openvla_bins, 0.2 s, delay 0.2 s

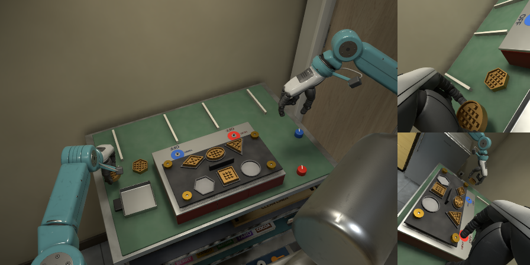R 272 -61 915, 4 68 73, -99 11 -5, 29, tips 15 16 124, 15 77 126, 6 43 74. L -266 120 972, 3 68 73, 4 73 -68, 30, tips 15 -14 125, 15 -76 125, 7 -44 68. Base. Camera 1683, -3 -68 -73

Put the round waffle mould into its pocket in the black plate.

128 128 128 128 128 128 77 128 128 128 128 128 128 128 128 128 157 119 118 128 128 128 42 128 128 128 128 128 128 128 128 127 128 128 128
